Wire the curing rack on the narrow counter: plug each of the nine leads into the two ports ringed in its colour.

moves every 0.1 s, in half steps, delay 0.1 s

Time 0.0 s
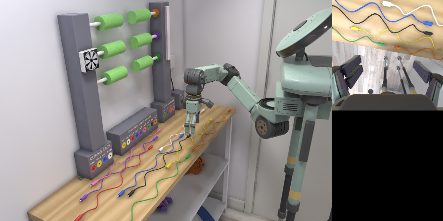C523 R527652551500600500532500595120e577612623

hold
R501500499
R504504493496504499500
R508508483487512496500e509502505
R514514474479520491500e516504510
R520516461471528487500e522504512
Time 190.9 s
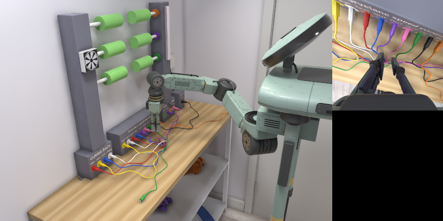C523 R484663577498600501517499599019e570624600

R489502390499460499500e453500486
R489502387499460499500e446498481
R489502390500460500500e444496477
R489502387499460501500e440498473
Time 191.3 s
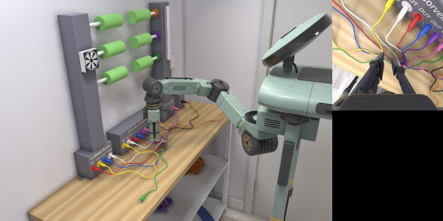C523 R481663554499600500489500599019e560624597

R489502387499460501500e436500469
R487502386499460499500e433498463
R489502387499460499500e430498458
R489502387499460499500e431498454
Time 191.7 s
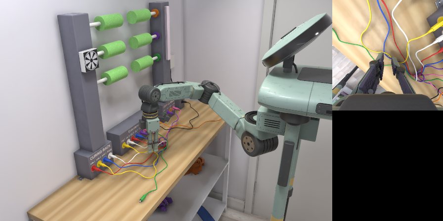C523 R479664531499600500461500592019e547623591

R490500388499460501500e431498448
R489502387499460501500e431498442
R489502387499460501500e432500438
R489502390500460500500e435500432
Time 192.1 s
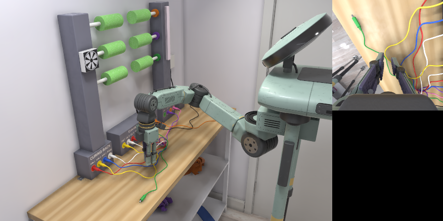C523 R477664508499600499437500577019e533622580

R490502391500460500500e437502429
R491510400500460500500e445508433
R492520415497462500500e455514443
R494530439497470500500e468520461
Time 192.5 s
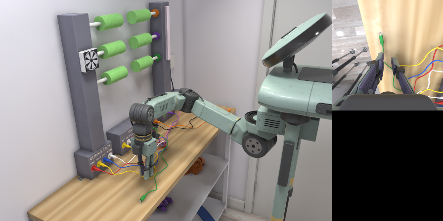C523 R475665486499600499417500556019e520623566

R496534463499480501500e481518479
R498528484499490501500
R500516494
R500508500
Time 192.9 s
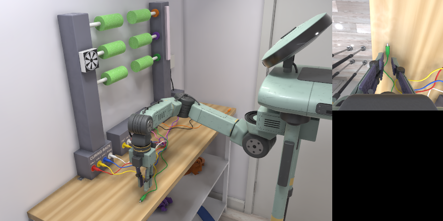C523 R474671479499600498411500545019e515626560

R500502500500500500500
hold
hold
R499518499
R497534497
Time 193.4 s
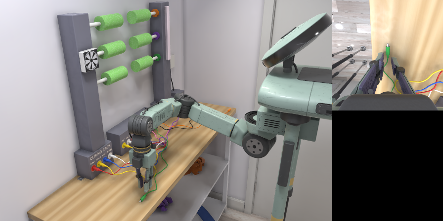C523 R474672479499600498411500545019e515627560

R497544497
R499540499
R500530500
R500520500e502504504
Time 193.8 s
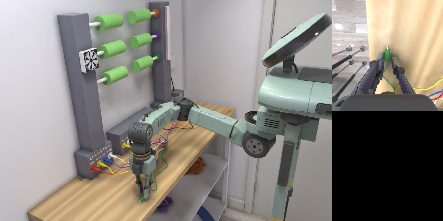C523 R474679479499600498411500545019e514631560

R500510500
R500504500
R500502500
R500502500500500500481
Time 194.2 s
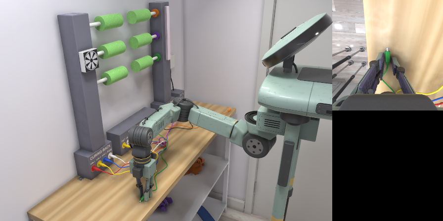C523 R474682479499600498411500545019e514632561

hold
R500500500
hold
hold
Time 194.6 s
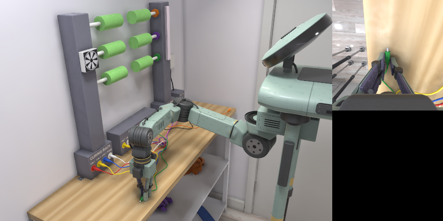C523 R474682479499600498411500545012e514632561

hold
hold
hold
R500478500
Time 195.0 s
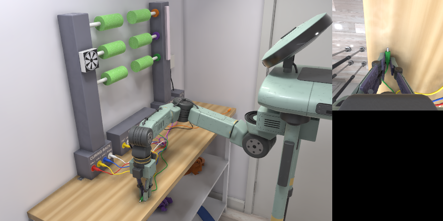C523 R474682479499600498411500545011e514632561

R500452503500502500500
R503424514500510500500
R508414532500518500500e523452514
R516426562500526500500e541454539
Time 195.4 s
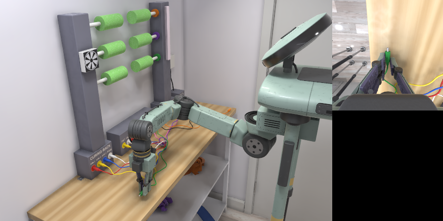C523 R474674480499600498412500547011e515628561

R521452589503530500500
R524480606501532499500
R525496610501532499500e567502578
R527502614501532499500e575502577
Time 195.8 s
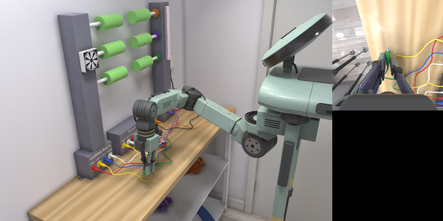C523 R478663496498600499423499564011e525622572

R527502614503530500500e577504570
R527500614501532499500e579506565
R525500613501532499500e579510559
R525500615501532499500e582510553
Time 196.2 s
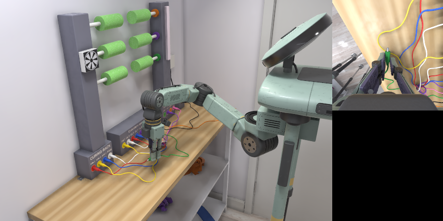C523 R483663519498600500439499579011e541623587

R525500615503532500500e586502546
R525500613503532500500e594476535
R527500614503532500500e597474529
R527500611501530501500e585490523
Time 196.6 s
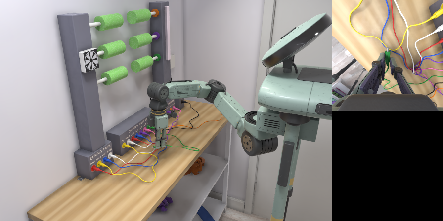C523 R489663543498600501459499591011e559623597

R527502614500530500500e577504521
R525500615501532499500
R527498614503532500500
R527500614503532500500e560504510
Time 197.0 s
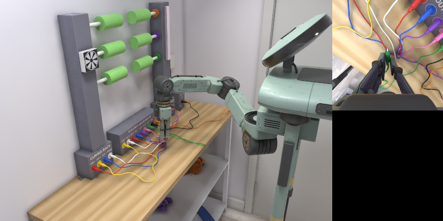C523 R494663566499600501480499598011e575623601

R527500614503532500500
R525500613503532500500
R525500613501532501500e541506503
R525500615501532501500e537504502
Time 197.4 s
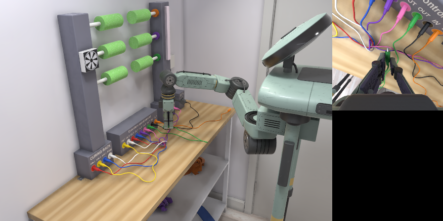C523 R499663589499600503503498600011e586624603

R527500614503532500500e527500501
R525500613503530500500e520498500
R524502611503530500500e511500500
R517510607501532501500e499506501
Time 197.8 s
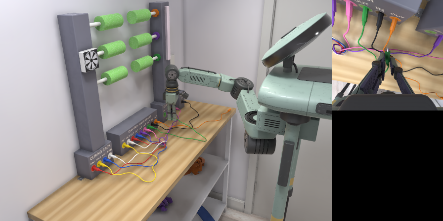C523 R505663613499600503525497597011e592625603

R507520597503532500500e486510503
R491532579503524500500e477514503
R480538556503516500500
R478534532
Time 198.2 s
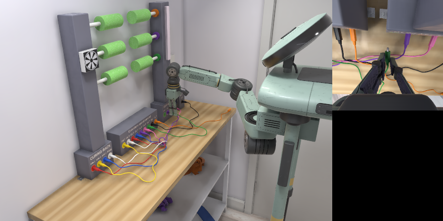C523 R507667633500600504544497590011e590627604

R482522513501504501500
hold
hold
hold
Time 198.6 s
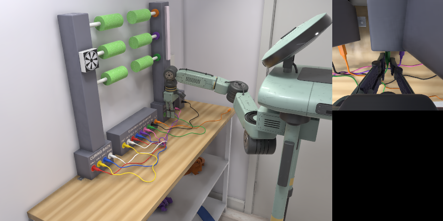C523 R503672637500600504548496587011e587629604

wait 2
R497500500
R492500503
R489500503
R490500504
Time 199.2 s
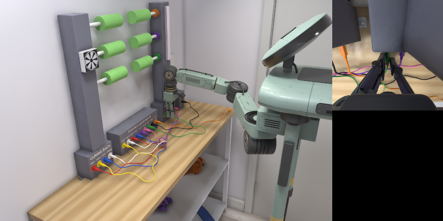C523 R503672637500600504548496588011e586629604

R492500506
R492500506501500501500
R490500504
R490500504
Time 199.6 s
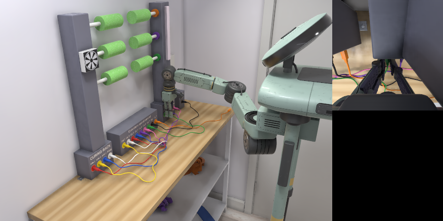C523 R501672638500600504548496588011e584630604

R486500506502500504500
R486500509
R483500509
R482502510504500504500
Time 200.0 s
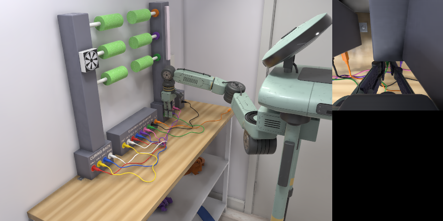C523 R500672638500600504548497588011e583630604

R480502512
hold
R486502509503500506500
R489502506502500504500
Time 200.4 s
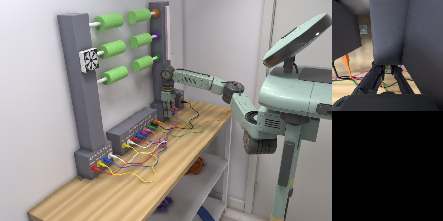C523 R499672639500600505548496588011e581630604

R494500503
R499500501501500501500
R501500499500500500500
R503500497
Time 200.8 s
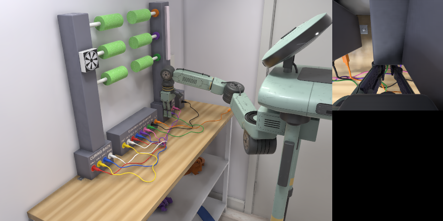C523 R499672639499600504548497588011e582630604

hold
hold
R500500500500500500500
hold
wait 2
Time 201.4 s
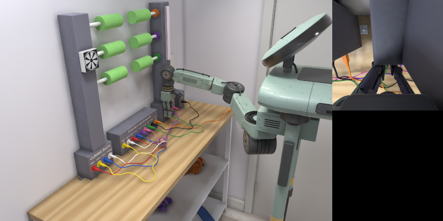C523 R499672639499600505548496588011e582630604

R501500499500500500510
R501500499500500500508
hold
hold
R500498500
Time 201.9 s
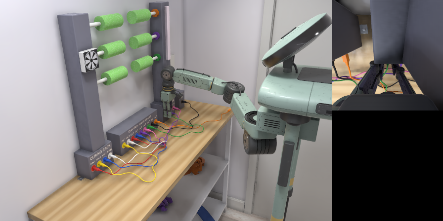C523 R499672639499600505548496588019e582630604

R510488496
R522474488499502499500
R541462483499510499500
R553458485500522500500
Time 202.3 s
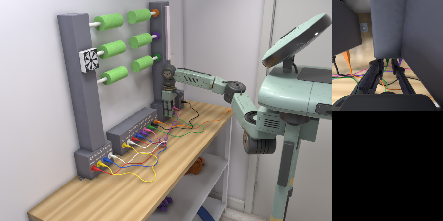C523 R501669638499600504548496587019e584629604

R568468501500532500500e559480496
R574482518499538501500e561486494
R579496531497540500500e561494494
R580502535499540501500e556500496
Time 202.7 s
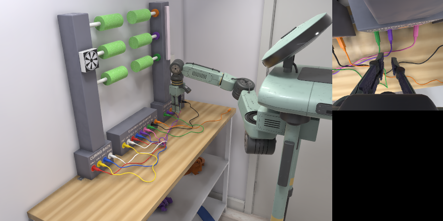C523 R514663638500600505565497576019e595625603

R582502536500542500500e556500493
R582502536500542500500e556502490
R582502536500540500500e552500489
R582502536499540501500e549500489
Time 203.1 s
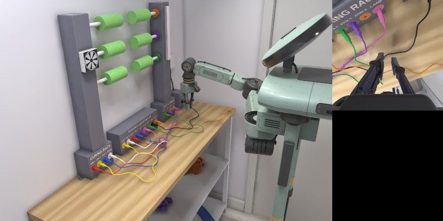C523 R531663645500600504584497554019e608626602

R583502538499540501500e548500488
R582502536500540500500
R580504535499540499500
R582502536499542499500
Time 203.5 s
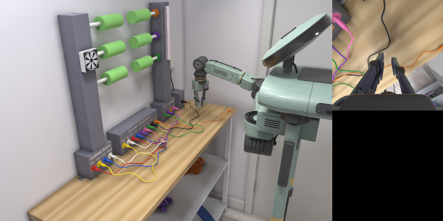C523 R547663652500600504596499528019e618626599

R582502536500540500500e535498486
R584502536500540500500e534494485
R582500536500540500500
R579500536500540500500
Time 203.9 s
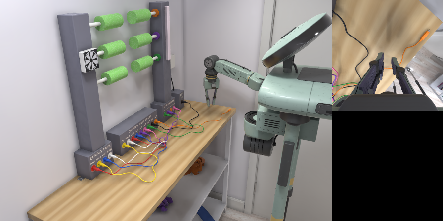C523 R564664660501600502600499500019e625626596

R582502536501542501500
R582504536501542501500
R574508532499540501500e515500493
R567518531499540501500
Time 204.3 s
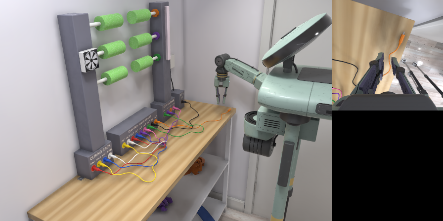C523 R580664667501600502596500471019e630627594

R549526521500532500500
R531534513501524499500
R514530508501514499500
R506522503
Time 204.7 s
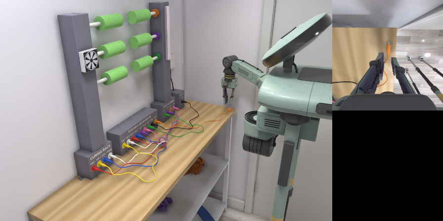C523 R591669672501600501586500449019e632629594

hold
R500502500
hold
hold
hold
